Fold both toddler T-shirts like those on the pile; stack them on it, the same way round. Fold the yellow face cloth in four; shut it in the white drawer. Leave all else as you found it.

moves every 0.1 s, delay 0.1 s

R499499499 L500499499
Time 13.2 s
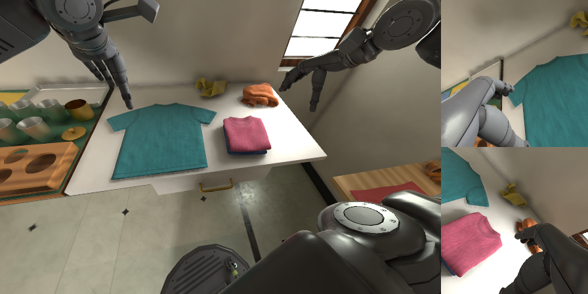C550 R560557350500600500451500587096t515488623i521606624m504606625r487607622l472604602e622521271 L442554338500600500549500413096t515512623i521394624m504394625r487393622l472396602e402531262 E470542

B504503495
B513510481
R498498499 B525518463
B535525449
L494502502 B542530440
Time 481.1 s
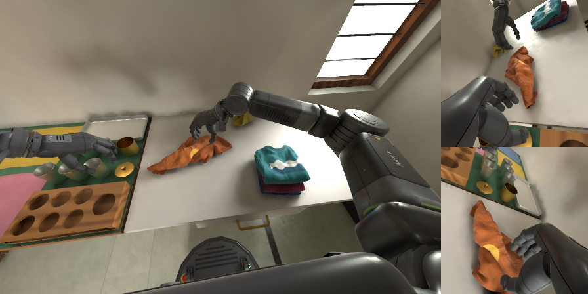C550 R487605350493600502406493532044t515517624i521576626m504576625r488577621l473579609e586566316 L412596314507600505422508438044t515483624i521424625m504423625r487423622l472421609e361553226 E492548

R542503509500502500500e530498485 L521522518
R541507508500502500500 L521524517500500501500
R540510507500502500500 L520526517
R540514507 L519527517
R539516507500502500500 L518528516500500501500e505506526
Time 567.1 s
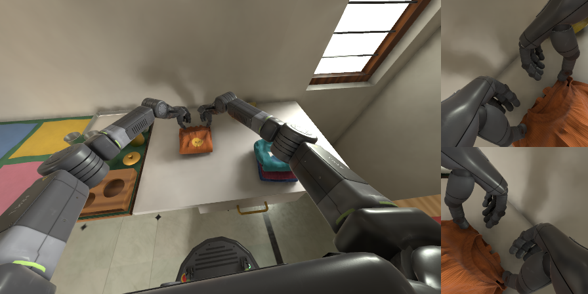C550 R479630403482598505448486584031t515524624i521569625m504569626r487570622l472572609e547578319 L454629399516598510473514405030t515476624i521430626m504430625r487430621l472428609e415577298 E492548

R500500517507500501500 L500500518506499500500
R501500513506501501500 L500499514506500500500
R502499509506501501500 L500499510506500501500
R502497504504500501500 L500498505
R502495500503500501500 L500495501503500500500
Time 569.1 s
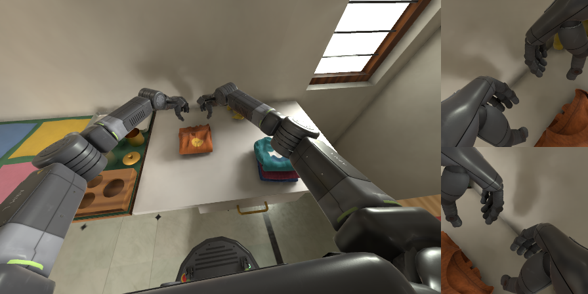C550 R479619406482598508452485587047t515516624i521578625m504578625r487578622l472580609e550573320 L452619401515598512478515404046t515484624i521423626m504422625r487422621l472420609e412572299 E492548

R499505483489505498500 L500504483489495499500
R498505486489505498500 L501505485488495499500
R499506488489505498500 L501506488488495500500
R500508491490504498500 L501508491490496500500
R500509493493503498500 L502510493493497500500
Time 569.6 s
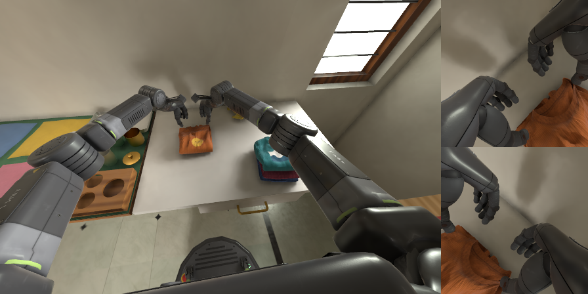C550 R479623399486598490460503591048t515515624i521578625m504579625r487579622l472581609e546572320 L452623395516599494486497401048t515485624i521422626m504421625r487422621l472419609e413570299 E492548

R500512495496502499500 L501513495496498500500
R500515495 L502515496
R500516496 L501516497
R501516498 L501515498
R501513499 L500513498
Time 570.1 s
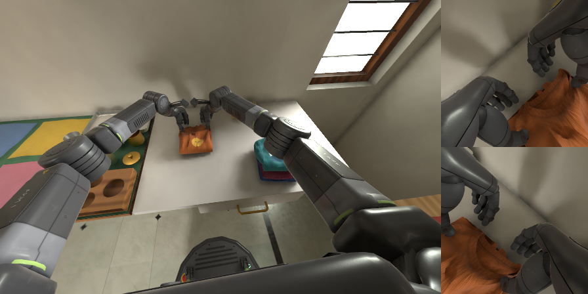C550 R479631397486598487461507592048t515515624i521578625m504579625r487579622l472581609e544575319 L453631393516598491488493401048t515485624i521422626m504421625r487422621l472419609e415574299 E492548

R501509499 L500509498
R500504498 L500504499
R500501498
hold
hold
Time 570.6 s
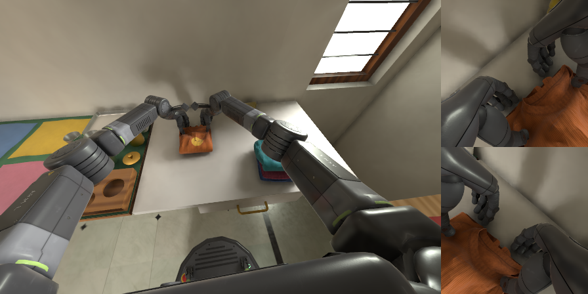C550 R478633397486598487461507592049t515515624i521578625m504579625r487579622l472581609e542576319 L453633393516598491488493401048t515485624i521422626m504421625r487422621l472419609e416575299 E492548

Rt500501501
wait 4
Rm501499500
hold
Rt501500499
Rt500503499i500499500m500498500r500498500l500499500 Lt500498500i500503500m500502500r500501500l500502500
R501499497500500500500t500506499i500495500m499495500r500495500l500496500 L501499497499500500500t500494500i500506500m500505500r500505500l500506500
R502499495499500499500t500505500r500495500 L500499495i500507500m500505500
R503499495498500499500t500504500i500495500m500495500r500494500l500496500 L500499495498500500500t500495500i500507500m500505500r500505500l500506500
R502499496498500499500t500503500i500496500m500495500r500494500l500496500 L500500495498500500500t500496500i500507500m500505500r500505500l500505500
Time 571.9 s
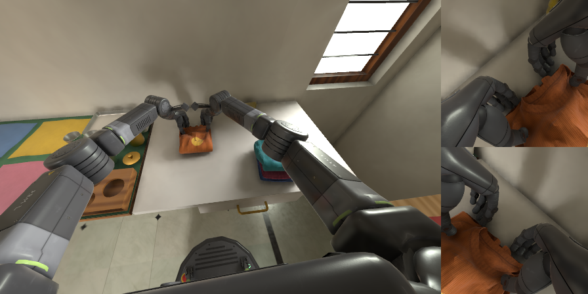C550 R479633396487598486461508592039t515520624i521574625m504574625r487574622l472577609e543576319 L453633392516598490488492401038t515480624i521428626m504426625r487426621l472424609e416575299 E492548

R501500496498500499500t500503500i500496500m500495500r500494500l500496500 L500499496498500500500t500496500i500507500m500505500r500505500l500505500
R501499496498500499500t500503500i500496500m500495500r500494500l500495500 L500499496498500500500t500496500i500507499m500505500r500505500l500505500
R502499496497500499500t500503500i500496500m500495500r500494500l500495500 L500499496497500500500t500496500i500507499m500505500r500505500l500505500
R502499496497500499500t500503500i500496500m500495500r500494500l500495500 L501499496497500501500t500496500i500507500m500505500r500505500l500505500
R501499496497500499500t499503500i500496500m500495500r500494500l500495500 L501499497497500501500t500496500i500505500m500505500r500505500l500505500
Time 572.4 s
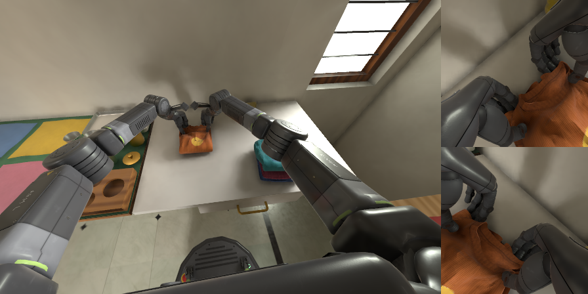C550 R480633395489598481461513591028t516524624i521568625m504566625r487565622l472570609e542575319 L452633390516598485488487402023t515474624i521438625m504433625r487433621l472432609e416574300 E492548

R502499496497500499500t499503500i500496500m500495500r500494500l500495500 L500499497497500501500t500496500i500505500m500505500r500505500l500505500
R502499496497500499500t500504500i500496500m500495500r500494500l500495500 L500499496497500500500t500495500i500506500m500506500r500505500l500505500
R502499497497500499500t500504500i500496500m500495500r500494500l500494500 L500499496497500500500t500495500i500506500m500506500r500505500l501505500
R501499496497500499500t500504500i500495500m500495500r500494499l500494500 L500499496497500500500t499495500i500506500m500506500r500505500l501505500
R501499496497500498500t500504500i500495500m500495500r500494499l500494500 L500499496496500501500t499495500i500507499m500506500r500505500l500505500
